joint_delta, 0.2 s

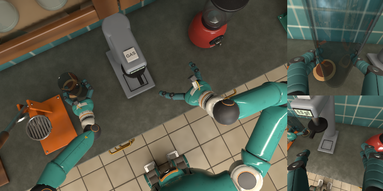R joints 106 76 -37 125 -96 94 -31, 480 -166 1210, 69 18 -70, 26 -97 0, 126, tips 0 -75 145, 12 74 146, -12 74 147. L joints 125 62 -126 110 8 -56 -142, 680 208 1000, 95 -1 -31, 0 -100 1, 67, tips 0 46 146, 12 -38 147, -12 -38 147. Torso joints 438. Camera 376 21 2043, 13 -6 -99, -44 -90 0

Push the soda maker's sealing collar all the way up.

Ri500500501m500500500 L491472502451559467499485t500482498i500516498m500516498
